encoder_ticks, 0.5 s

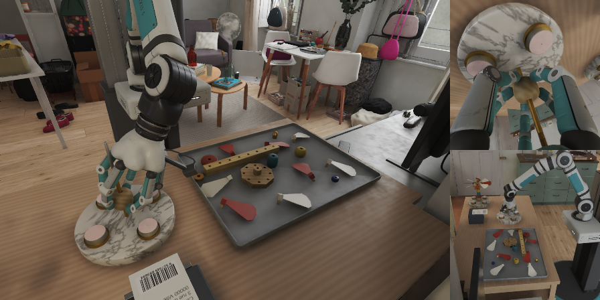R joints 12 26 104 -37 52 107, 562 -230 77, -4 -48 -88, -8 -87 48, 41, tips 0 -26 146, 26 -9 146, 17 25 148, -17 24 147, -26 -8 146. Torso joints 580. Base. Camera 959 -258 431, -68 47 -56, 55 83 3
2186,2339,3237,1626,2641,3261,41,0,-26,146,26,-9,146,17,25,148,-17,24,147,-26,-8,146,580,0,0,2048

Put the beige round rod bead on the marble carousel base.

2186,2363,3244,1611,2615,3285,26,0,-24,145,23,-7,145,15,16,144,-13,17,144,-22,-7,145,580,0,0,2048
